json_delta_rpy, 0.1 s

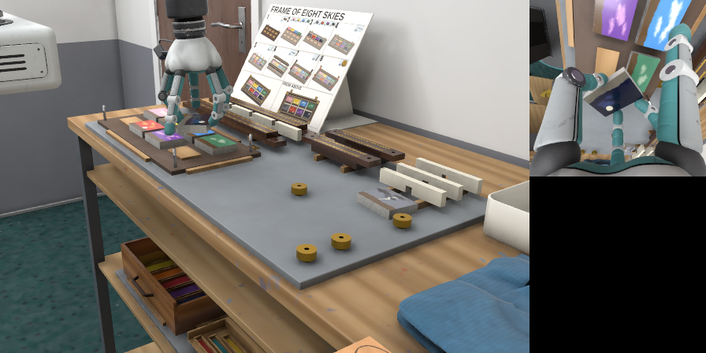R 453 78 99, 5 -5 -100, 75 -65 7, 59, tips 0 -37 146, 99 -32 140, 22 30 146, -22 30 146, -94 -31 143. Base. Camera -13 -855 369, 51 78 -36, 83 -55 0

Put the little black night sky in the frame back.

{"arm": {"position": {"x": -5.5, "y": 6.1, "z": -8.2}, "rotation": {"roll": -0.2, "pitch": 0.4, "yaw": 9.5}, "grip": 0.28}}
